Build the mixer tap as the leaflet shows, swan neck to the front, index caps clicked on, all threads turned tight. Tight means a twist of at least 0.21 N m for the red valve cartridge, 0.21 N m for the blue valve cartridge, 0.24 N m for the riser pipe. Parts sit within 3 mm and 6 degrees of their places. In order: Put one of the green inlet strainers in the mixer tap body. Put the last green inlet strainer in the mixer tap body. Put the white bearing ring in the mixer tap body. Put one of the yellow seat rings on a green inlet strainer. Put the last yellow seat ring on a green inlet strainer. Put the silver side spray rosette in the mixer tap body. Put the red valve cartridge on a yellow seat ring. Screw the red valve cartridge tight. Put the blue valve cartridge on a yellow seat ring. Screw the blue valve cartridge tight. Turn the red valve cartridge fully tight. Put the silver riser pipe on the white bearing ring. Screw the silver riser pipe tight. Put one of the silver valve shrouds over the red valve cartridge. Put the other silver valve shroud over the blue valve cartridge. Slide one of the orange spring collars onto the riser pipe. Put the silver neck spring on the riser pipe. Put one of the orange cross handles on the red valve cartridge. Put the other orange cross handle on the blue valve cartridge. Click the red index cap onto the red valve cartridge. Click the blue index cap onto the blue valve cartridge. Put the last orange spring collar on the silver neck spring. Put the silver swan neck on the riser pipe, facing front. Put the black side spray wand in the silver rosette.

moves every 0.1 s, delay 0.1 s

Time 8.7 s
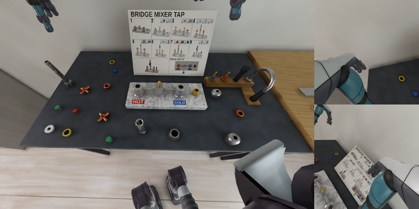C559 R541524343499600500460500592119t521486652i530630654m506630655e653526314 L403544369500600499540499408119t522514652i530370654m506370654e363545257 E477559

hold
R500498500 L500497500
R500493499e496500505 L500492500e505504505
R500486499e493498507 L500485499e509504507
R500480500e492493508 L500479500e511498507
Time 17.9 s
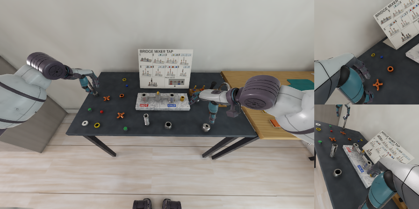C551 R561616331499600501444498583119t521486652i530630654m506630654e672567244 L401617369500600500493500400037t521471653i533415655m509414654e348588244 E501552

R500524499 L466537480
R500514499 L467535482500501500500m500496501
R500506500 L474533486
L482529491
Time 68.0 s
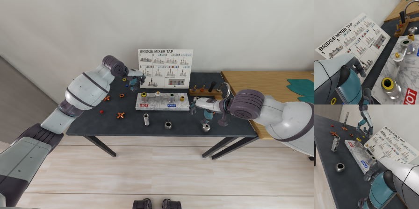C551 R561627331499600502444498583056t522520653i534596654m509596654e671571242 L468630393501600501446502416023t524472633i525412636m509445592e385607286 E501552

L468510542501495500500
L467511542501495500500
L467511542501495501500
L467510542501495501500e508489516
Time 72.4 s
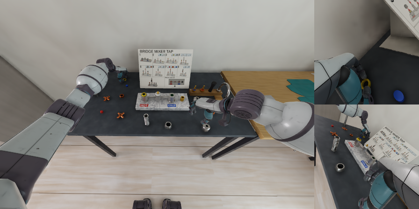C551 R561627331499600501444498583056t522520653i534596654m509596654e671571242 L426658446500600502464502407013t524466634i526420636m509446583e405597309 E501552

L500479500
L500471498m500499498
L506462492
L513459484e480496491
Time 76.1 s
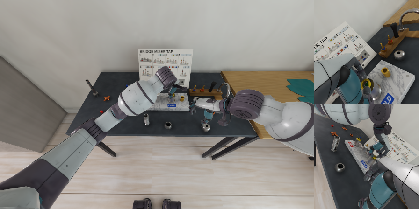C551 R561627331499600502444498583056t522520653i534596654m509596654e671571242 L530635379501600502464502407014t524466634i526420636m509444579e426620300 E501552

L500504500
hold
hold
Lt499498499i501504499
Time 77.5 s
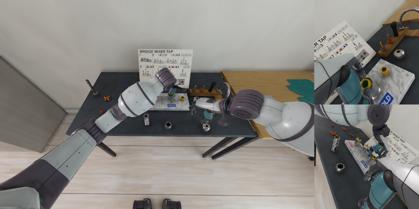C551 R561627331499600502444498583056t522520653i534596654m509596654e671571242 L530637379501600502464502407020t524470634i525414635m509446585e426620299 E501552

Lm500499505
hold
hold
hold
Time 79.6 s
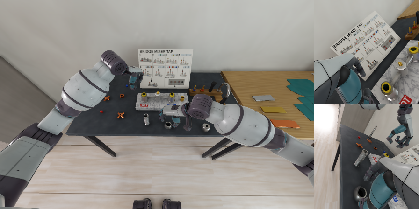C551 R521642330498600501419498558056t522520653i534596654m509596654e647601267 L467620386501600502464502407023t524472634i525411635m509445592e382606285 E501552

L445494507
L445494506e472482483
L446494506
L445494507499500501500
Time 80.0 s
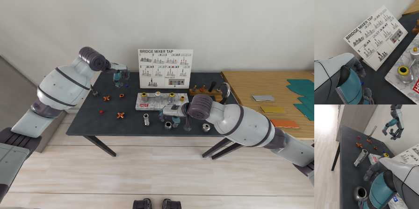C551 R521642330498600501419498558056t522520653i534596654m509596654e647601267 L444617388501600501464501407023t524472634i525411635m509445592e370600277 E501552

L446494507
L446493507
L446494507
L445494507
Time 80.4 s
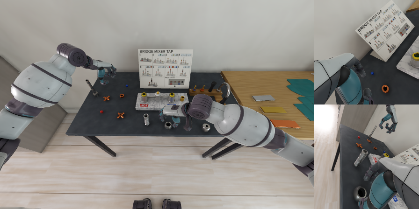C551 R521642330498600501419498558056t522520653i534596654m509596654e647601267 L421614391500600500464500407023t524472634i525411635m509445592e361593270 E501552

L445494506
L447494506
L449494506
L456495506
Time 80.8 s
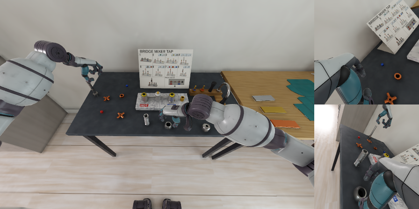C551 R521642330498600501419498558056t522520653i534596654m509596654e647601267 L398612393500600500464500407023t524472634i525411635m509445592e355587265 E501552

L463496505
L476498503
L486499502
L494499501
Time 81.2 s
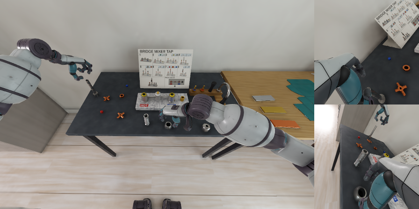C551 R521642330498600501419498558056t522520653i534596654m509596654e647601267 L382610395500600500464500407023t524472634i525411635m509445592e353584264 E501552

hold
hold
R499504500 L499500500
R498509501
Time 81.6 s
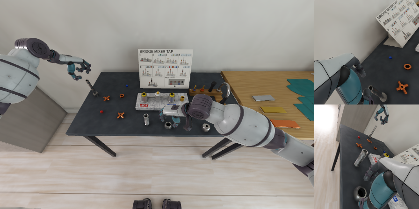C551 R521642330498600501419498558056t522520653i534596654m509596654e647601267 L380610395500600500464500407023t524472634i525411635m509445592e353584264 E501552

R498515501
R499518501
R500516501
R500511501
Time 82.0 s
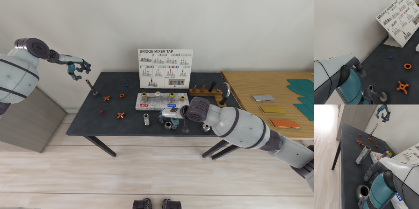C551 R521648331498600501419498558056t522520653i534596654m509596654e646604266 L380610395500600500464500407023t524472634i525411635m509445592e353584264 E501552

R500505500
R500502499
hold
Rt500504500i500497500m500497500
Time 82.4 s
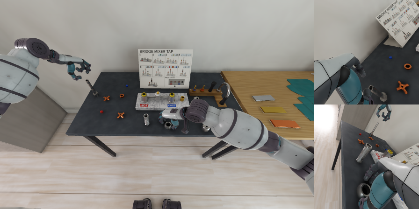C551 R521650331498600501419498558056t522520653i534596654m509596654e646605265 L380610395500600500464500407023t524472634i525411635m509445592e353584264 E501552

Rt500505500i500495500m500495500
Rt500505500
Rt500505500i500495500m500495500
Rt500504500i500495500m500495500
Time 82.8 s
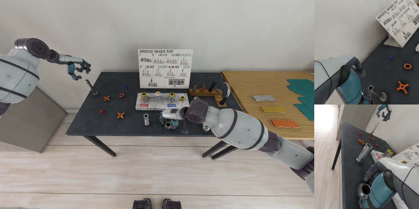C551 R521650331498600501419498558047t522524654i534592654m509592654e646605265 L380610395500600500464500407023t524472634i525411635m509445592e353584264 E501552

Rt500499500m500495500
Ri500495500m500495500
Ri500495500m500495500
Rm500495500
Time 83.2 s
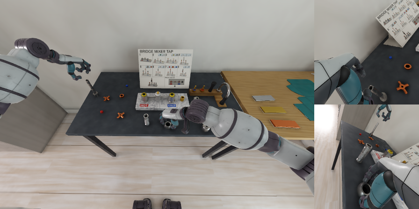C551 R521650331498600501419498558041t522525654i534586655m509586654e646605265 L380610395500600500464500407023t524472634i525411635m509445592e353584264 E501552

Ri500495500m500495500
Rt500503500i500499500m500501500
Rt500507499i500499500m500499500
Rt500510498i500499499m500499499
Rt500507499
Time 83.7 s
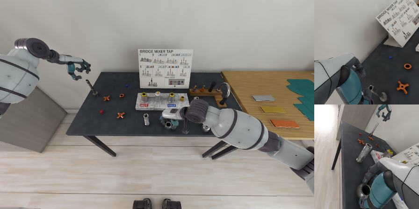C551 R521650331498600501419498558038t521525654i534583655m509583654e646605265 L380610395500600500464500407023t524472634i525411635m509445592e353584264 E501552

Rt501507499i499496499m500496499
Rt501507499i499495499m500495498
Rt501508499m500494498
Rt501509499
hold
Lt500501501i500499502m500500501
Lt501507509i500490511m499499514
Lt501520519i501475519m498488539
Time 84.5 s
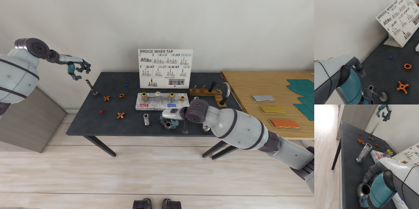C551 R521650331498600501419498558036t521527653i534583654m509583654e646605265 L380610395500600500464500407024t524473634i525410637m509446593e353584264 E501552

Lt501531518i504466515m499454556
Lt498533509i507472506m501428546
Li507486500m502437523
Lt497510499i505495500m502469503
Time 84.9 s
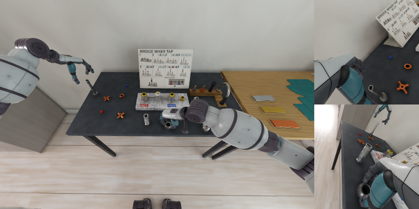C551 R521650331498600501419498558036t521527653i534583654m509583654e646605265 L380610395500600500464500407104t524507654i530373654m507392654e353584264 E501552

Lt498505499i503498500m501488499
Li501499500
hold
R500498500 Lt500495501i500506501m500507500
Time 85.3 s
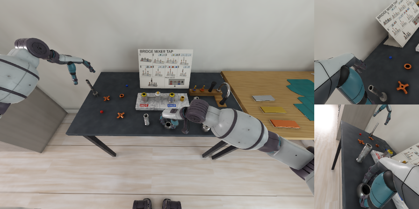C551 R521650331498600501419498558036t521527653i534583654m509583654e646605265 L380610395500600500464500407119t521514652i534370654m509370654e353584264 E501552

R500494500 Lt500491501i500510501m500511500
R500486502t501510498i500495499m499494498 Lt500489501i500511500m500512500
R501476504 Lt500489500i500510500m500511500
R506469512500502500500 Lt500489500i500510500m500510500
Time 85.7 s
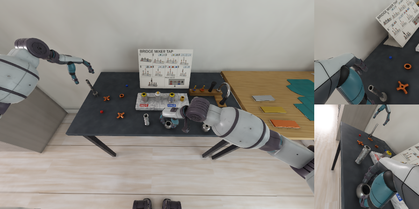C551 R521646331498600501419498558035t522527653i534582654m509583654e646604265 L380610395500600500464500407102t522504653i533382655m509381654e353584264 E501552

R513468523500504500500t501511498i499494499m500494498 Lt500489500i500511500m500511500
R520474533500505500500t501512498m500493498 Lt500489500i500511500m500511500
R524481541500506500500 Lt500489500i500511500m500511500
R526487545500507500500i499493498 Lt500489500i500511500m500511500
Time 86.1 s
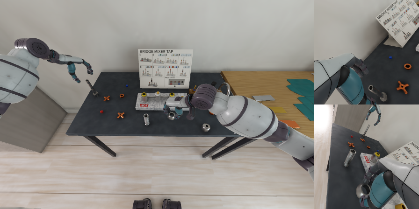C551 R527634342498600502422497563034t522528653i534582655m509582655e647598270 L380610395500600500464500407075t522490653i533395655m509395654e353584264 E501552

R527489546500507500500e502488510 Lt500489500i500511500m500511500
R527490545500507500500e501488511 Lt500490500i500511500m500511500
R526489545501507500500 Lt500491500i500511500m500511500
R525489545501507500500 Lt500491500i500505500m500505500
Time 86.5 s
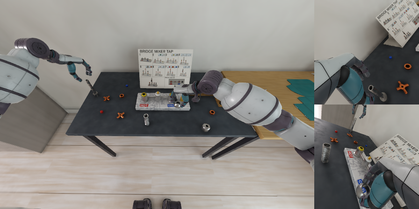C551 R538630362498600501429498570034t522527653i534582654m509582655e648593274 L380610395500600500464500407049t522478653i533409655m509409654e353584264 E501552

R526489544501507499500 Lt500493500i500504500m500504500
R522498536500506499500 Lt500499500i500502500
R514510525
R507517513501502500500 Lt500499500
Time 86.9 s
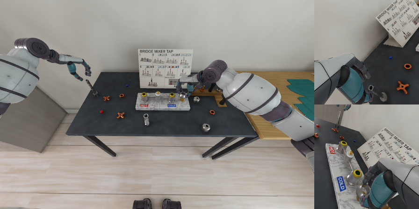C551 R547627379498600501436498576034t522527653i534582654m509582655e646591279 L380610395500600500464500407037t522471653i533414655m509414654e353584264 E501552

R503515504 Lt500497500i500502500m500501500
R500509500 Lt500492499i500504499m500503499
Lt500498500i501500500m500501500
Li500499500
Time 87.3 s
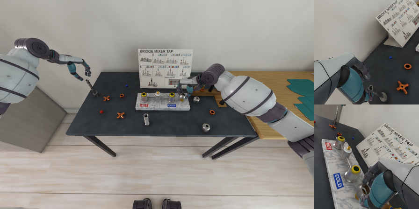C551 R548633381498600502436497577034t522527653i534582654m509582655e645593279 L380610395500600500464500407031t522467653i533417654m509416654e353584264 E501552

R500500500
Lm500499500
Lt500501500i500499500
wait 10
R501502500
R502504501
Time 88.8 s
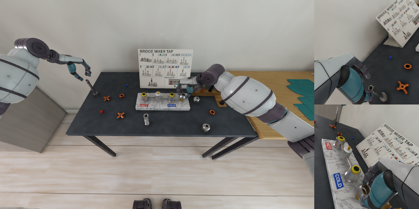C551 R548633381498600502436497577034t522527653i534582654m509582655e645594278 L380610395500600500464500407034t521469653i534415655m509415654e353584264 E501552

R501505501
R500505500
R500505500
R500505500
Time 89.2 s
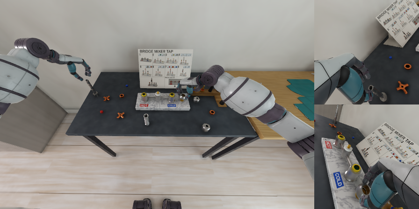C551 R548635381498600502436497577034t522527653i534582654m509582655e645594278 L380610395500600500464500407034t521469653i534415655m509415654e353584264 E501552

hold
hold
hold
R500503499
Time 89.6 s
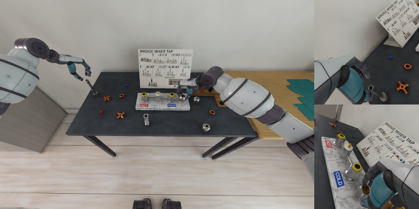C551 R548636381498600502436497577034t522527653i534582654m509582655e644595278 L380610395500600500464500407034t521469653i534415655m509415654e353584264 E501552

R500508499
R500512500
R500513500
R500511500
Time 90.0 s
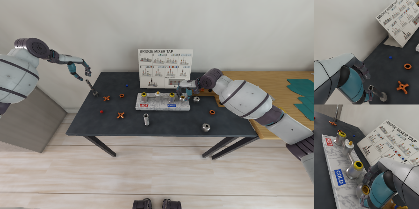C551 R549640381498600502436497577034t522527653i534582654m509582655e644596277 L380610395500600500464500407034t521469653i534415655m509415654e353584264 E501552

R500509500t501509499i499495499m500495498
Rt500503500i500498500m500498500
Rt500499500i500501500m500501500
R500501500
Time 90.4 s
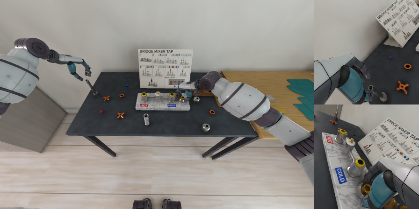C551 R549642381498600502436497577035t522526653i534582655m509582655e644597277 L380610395500600500464500407034t521469653i534415655m509415654e353584264 E501552

Rt500499500i500501500m500502500
Ri500501500m500502500
Rt500497500i500503500m500504500
Rt500494500i500509500m500508500
Ri499508500m500508500
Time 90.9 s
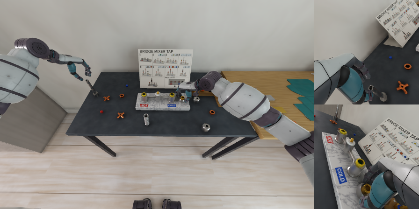C551 R549643381498600502436497577039t521525653i534585655m509585655e644597277 L380610395500600500464500407034t521469653i534415655m509415654e353584264 E501552

Rt500497500
Rt500501500
Rt500503500
R500499500t500503500
R500495500
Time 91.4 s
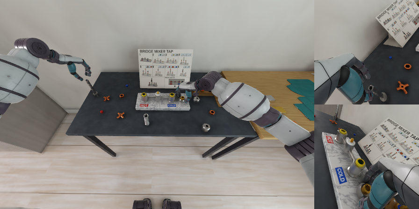C551 R549643381498600502436497577051t521521653i533592655m509592655e644597276 L380610395500600500464500407034t521469653i534415655m509415654e353584264 E501552

R500490500e503493503
R500480500t500501500
R503471502
R516470509500502500500
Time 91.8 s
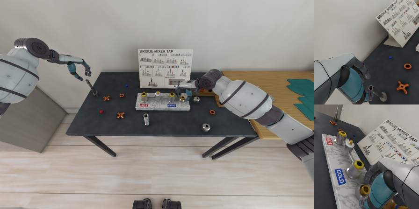C551 R548638381498600502436497577049t521523653i533592655m509592655e645595277 L380610395500600500464500407034t521469653i534415655m509415654e353584264 E501552

R530475517499503500500i500499500m500499500
R541482523499504500500t500501500
R546488526499504500500
R548491526499505500500
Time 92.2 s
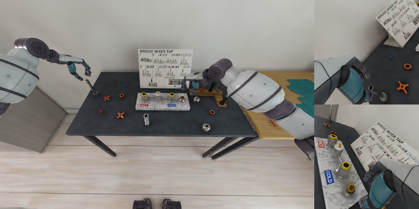C551 R559627387499600502439498579048t522524653i533592655m509592655e648589278 L380610395500600500464500407034t521469653i534415655m509415654e353584264 E501552

R547490526500505499500
R546490526500505499500e504487503
R544491525500505499500
R537497521500504500500
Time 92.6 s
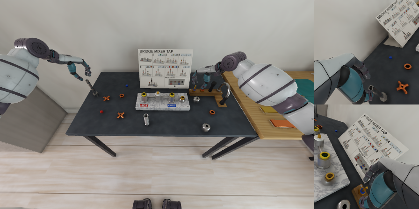C551 R579624399499600501445499583047t522524653i533592655m509592655e650584279 L380610395500600500464500407034t521469653i534415655m509415654e353584264 E501552

R528505515500503499500 L500501500499500500500
R516508509
R506509504
R500507500 L500500500
